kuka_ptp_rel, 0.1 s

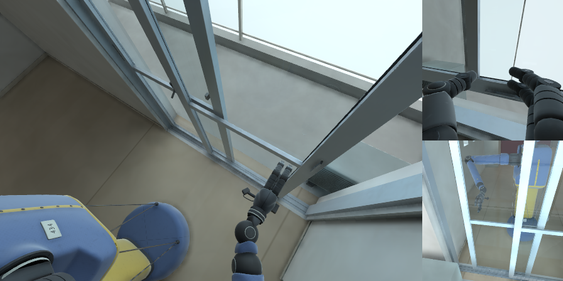R joints 96 92 -128 126 22 -32 76, 738 -538 946, 97 1 -24, 24 0 97, 66, tips 0 -45 177, 15 44 178, -15 44 178. Torso joints 633. Camera 502 -524 1739, 23 34 -91, 57 -81 -16

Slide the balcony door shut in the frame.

PTP_REL {A1 -0.04, A2 -0.62, A3 0.67, A4 -1.76, A5 -0.93, A6 0.98, A7 1.20}
